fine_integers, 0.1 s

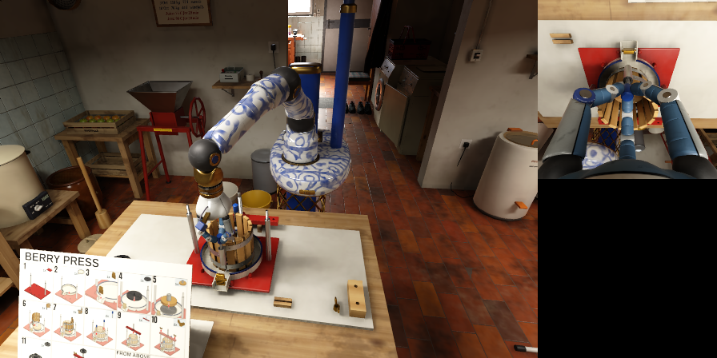R 600 -188 993, -2 1 -100, -51 -86 0, 12, tips 0 -13 146, 11 7 146, -13 7 146. Base. Camera 1187 55 1545, -84 -14 -52, -15 99 -3
60043,-18752,99267,-30274,8215,365,1158,0,-1350,14578,1123,663,14555,-1289,734,14588,0,0,0

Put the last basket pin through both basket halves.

59957,-18766,98740,-30272,8214,363,57,0,603,13454,-1258,-623,12903,1122,-749,12796,13,2,1
